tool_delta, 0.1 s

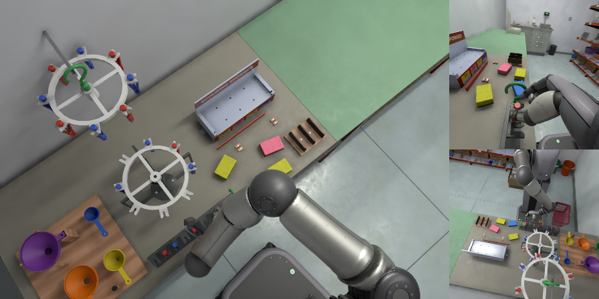R 0 992 124, -17 76 63, 96 -1 27, 13, tips 12 21 105, 13 57 105, 5 36 62, -8 34 55. Base. Camera 1092, 0 96 29, 100 0 0

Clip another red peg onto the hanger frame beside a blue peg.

R498500503500500500499t500500500i500500500m500500500r500500500 B500500500
